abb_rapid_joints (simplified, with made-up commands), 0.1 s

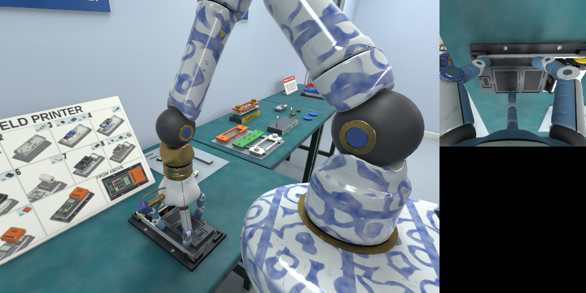R joints 30 40 40 134 115 -26 -70, 384 32 45, 1 1 -100, 69 -72 0, 85, tips 0 -51 146, 41 21 146, -48 27 146. Torso joints 578. Base. Camera 149 385 469, 33 -83 -45, -93 -38 2
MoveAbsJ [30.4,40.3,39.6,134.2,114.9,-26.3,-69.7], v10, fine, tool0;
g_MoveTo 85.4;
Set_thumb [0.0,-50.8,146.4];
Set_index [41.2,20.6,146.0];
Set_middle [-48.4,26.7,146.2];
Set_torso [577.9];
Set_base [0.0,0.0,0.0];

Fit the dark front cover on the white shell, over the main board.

MoveAbsJ [30.2,40.2,39.4,134.3,114.6,-26.1,-69.4], v10, fine, tool0;
g_MoveTo 96.5;
Set_thumb [0.0,-57.8,146.4];
Set_index [50.2,28.6,146.0];
Set_middle [-50.4,28.7,146.2];
Set_base [0.1,0.0,0.0];
